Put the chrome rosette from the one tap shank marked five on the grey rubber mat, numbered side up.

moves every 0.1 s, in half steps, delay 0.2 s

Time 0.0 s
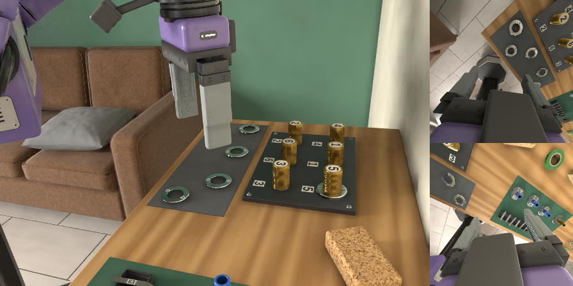C526 R496547355500600500539500408094e438465410 L492548475500600500539500408094e422494521

hold
R513504509
R533512525
R561522546
R587532563e545528511
R607538577e558538512
R615544584500500500494e564546511 L500500500
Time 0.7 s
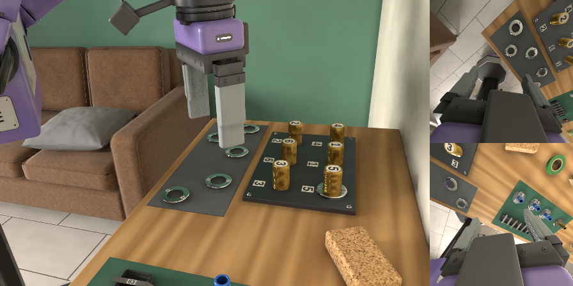C526 R502549359500600500539500408094e440466410 L492548475500600500539500408094e422494521

R618548588e567550509
R618552588502500498494e569556507
R618556586
R616560586502500498494
R613568583
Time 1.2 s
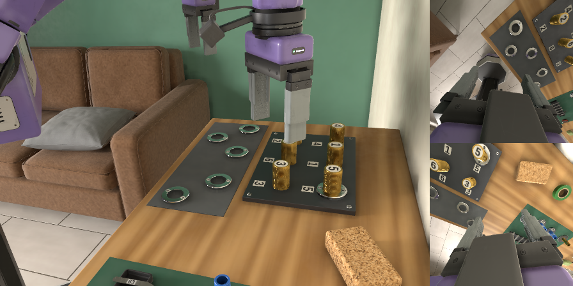C526 R524557375499600499539500408083e452475412 L492548475500600500539500408094e422494521

R609578579502500498495
R598594570e570596495
R583610560
R559618542
R535618527500500498500
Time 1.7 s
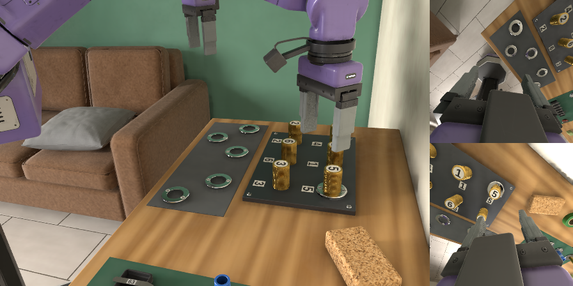C526 R545572390499600500539500408072e467490411 L492548475500600500539500408094e422494521

R515604512
R505584506
R500556500
R500532498
hold
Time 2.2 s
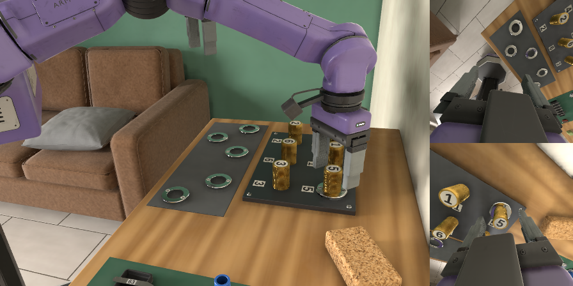C526 R551593395499600500539500408072e475506410 L492548475500600500539500408094e422494521

R500504500
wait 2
R496508502
R494518503500500500496
R494524503
R494522503
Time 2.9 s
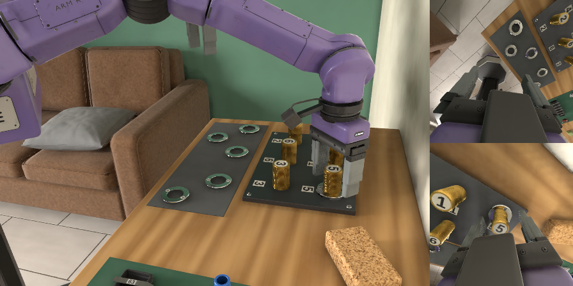C526 R551596395500600500539500408072e475508410 L492548475500600500539500408094e422494521

R496516502
R498510502
hold
R500502500
hold
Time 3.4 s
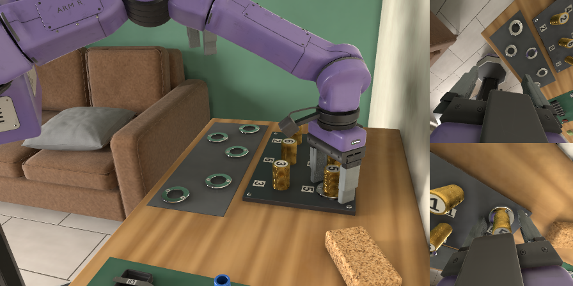C526 R550600395500600500539500408068e476509411 L492548475500600500539500408094e422494521

R500500498500500500475
hold
hold
hold
hold
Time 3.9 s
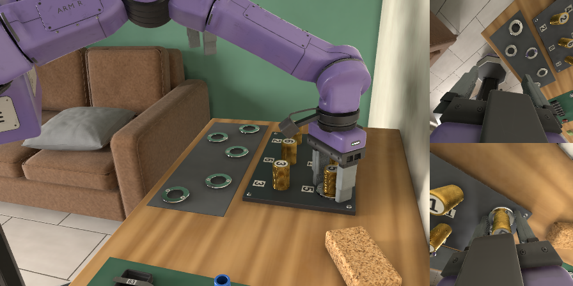C526 R550600395500600500539500408054e476509410 L492548475500600500539500408094e422494521

hold
R500492500
R500482500e495494507
R500464500
R498448502
R498432502
R500426500
R500430500
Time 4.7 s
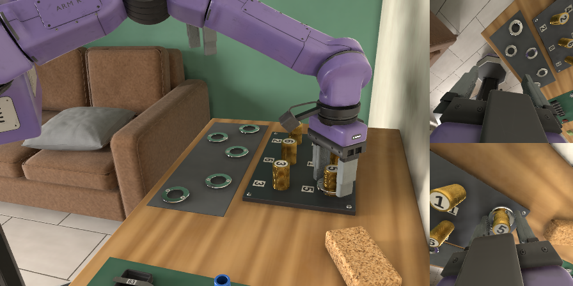C526 R550596395500600500539500408054e475507411 L492548475500600500539500408094e422494521

R500442500
R500460500
hold
hold
hold
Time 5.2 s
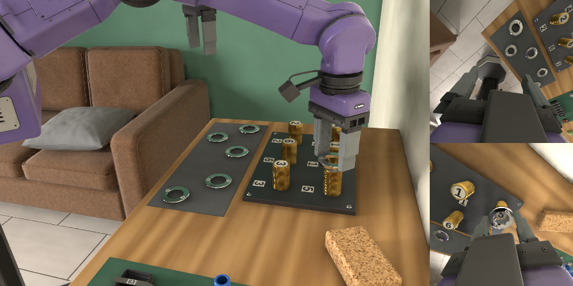C526 R550583395500600500539500408054e473501411 L492548475500600500539500408094e422494521

hold
R477498514
R455496529e468472544
R423494550
R402492565
R385494574e417428555
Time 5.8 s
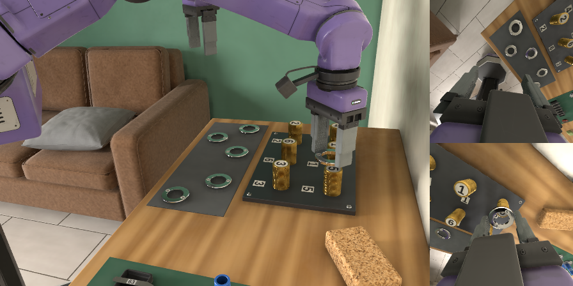C526 R548583397500600500539500408054e471498413 L493548475500600500539500408094e422494521

R377498577e415420533
R374502580e415416513
R374506582e420422500
R374510582e425430492
R374516582e432438485
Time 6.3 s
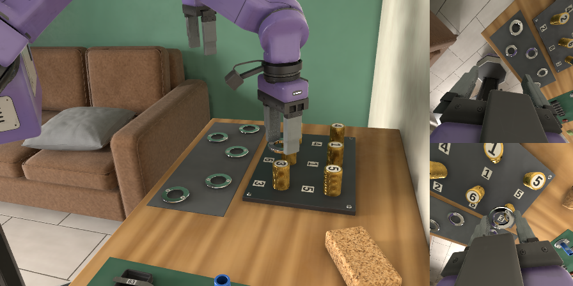C526 R527582411501600500539500408054e455485423 L492548475500600500539500408094e422494521

R376526581e444450482
R382536579e460462480
R395550569e482478482
R414562557e505494485
R442568540e527510489
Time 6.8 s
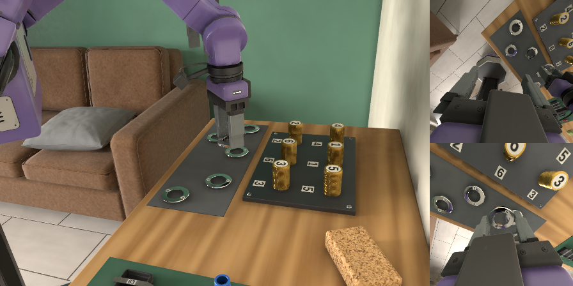C526 R503586426501600500539499408054e442473421 L492548475500600500539500408094e422494521

R464570524e541520492
R483558512e540524496
R492544505
R498526502
hold
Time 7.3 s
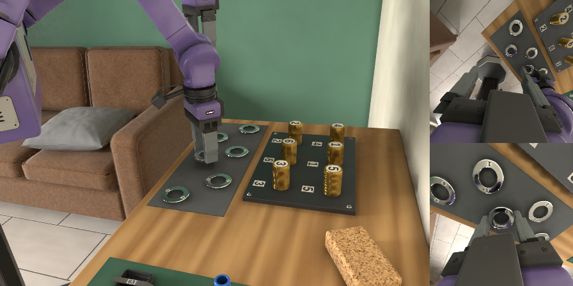C526 R491599434500600500539500408054e446474419 L492548475500600500539500408094e422494521

hold
hold
R500500500500500500512
hold
hold
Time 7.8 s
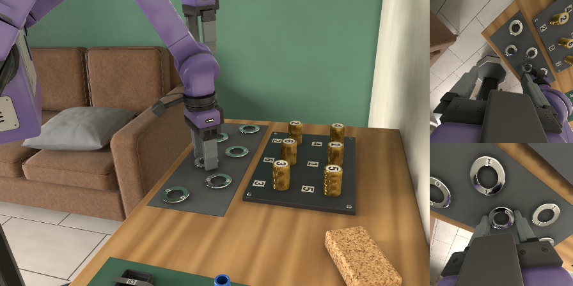C526 R491602434500600500539500408054e448476420 L492548475500600500539500408094e422494521

hold
R500498500
R500484500
R500466500500500500506
R500438500
R498414500500500500516
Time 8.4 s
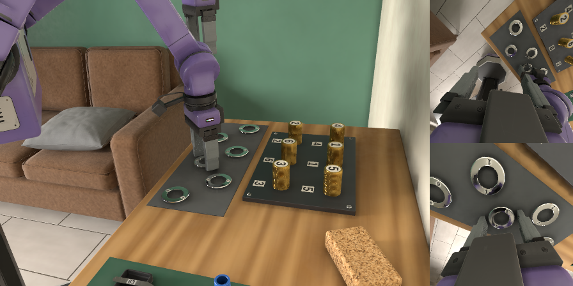C526 R491601434500600500539500408072e448476420 L492548475500600500539500408094e422494521

R500398500
R498398500500500500506e447452459
R500412500e460462460
R500434500
R502458498
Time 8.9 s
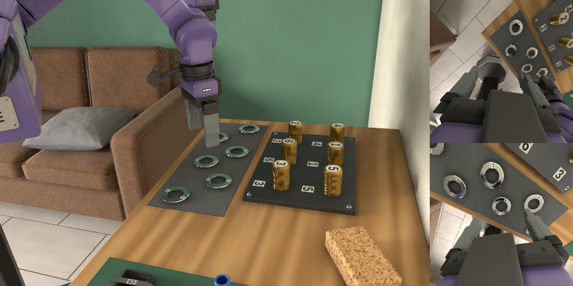C526 R491584434501600500539500408094e438468415 L492548475500600500539500408094e422494521

hold
R500492500
hold
hold
hold
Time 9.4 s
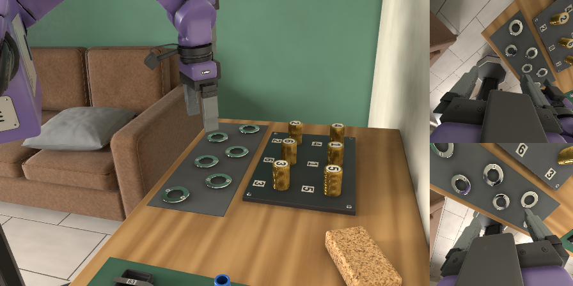C526 R491577434500600500539500408094e434464411 L492548475500600500539500408094e422494521

hold
hold
hold
hold
hold
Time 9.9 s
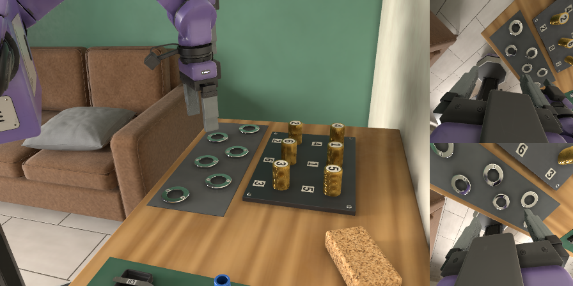C526 R491577434500600500539500408094e434464411 L492548475500600500539500408094e422494521

hold
hold
hold
hold
hold
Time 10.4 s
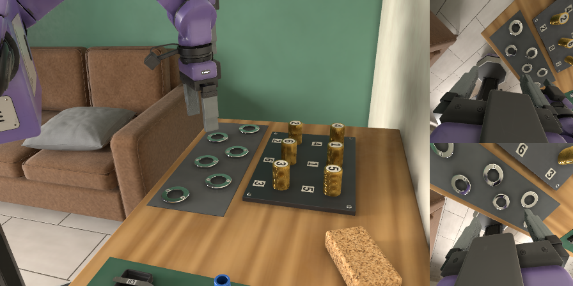C526 R491577434500600500539500408094e434464411 L492548475500600500539500408094e422494521

done
